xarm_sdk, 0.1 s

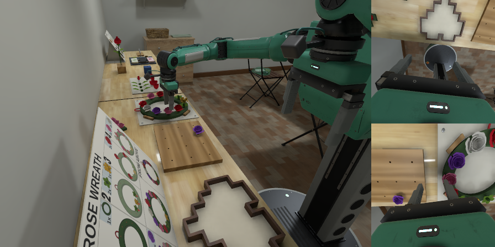R 597 -392 107, 1 0 -100, 21 -98 1, 54. L 409 199 326, 0 0 -100, 0 -100 0, 110. Camera 715 477 520, -19 -84 -51, -98 22 1
right.set_servo_cartesian([597.0, -391.6, 107.1, 179.7, -0.6, 12.3])
right.set_gripper_position(420)
left.set_servo_cartesian([409.3, 198.9, 326.1, -179.9, 0.1, 0.0])
left.set_gripper_position(850)

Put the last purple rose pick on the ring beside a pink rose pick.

right.set_servo_cartesian([577.1, -365.1, 105.2, 179.9, -0.4, 20.4])
left.set_servo_cartesian([409.0, 199.0, 326.0, -180.0, 0.1, 0.0])
